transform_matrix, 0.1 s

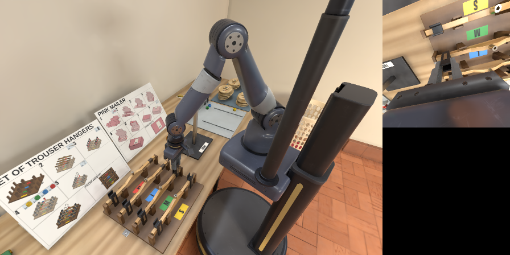R 267 332 127, -1 1 -100, -28 96 1, 23. Base. Camera -173 708 776, 55 -58 -60, -71 -71 4
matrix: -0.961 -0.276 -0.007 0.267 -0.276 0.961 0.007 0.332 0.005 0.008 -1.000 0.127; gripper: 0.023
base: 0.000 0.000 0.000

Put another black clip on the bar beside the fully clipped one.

matrix: -0.961 -0.277 -0.005 0.267 -0.277 0.961 0.008 0.332 0.003 0.009 -1.000 0.109; gripper: 0.000
